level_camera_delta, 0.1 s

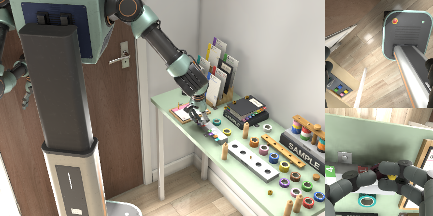R 149 1160 1498, 5 99 9, -67 -4 74, 1, tips 0 -12 129, 12 8 130, -12 6 129. L -579 1067 1505, -1 100 0, 98 1 -20, 126, tips 0 75 145, 12 -74 147, -12 -74 147. Base. Camera 1206, -1 58 81, 100 2 0

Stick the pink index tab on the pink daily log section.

R485501516500470500499t500501499i500497499m500501500 L500500500
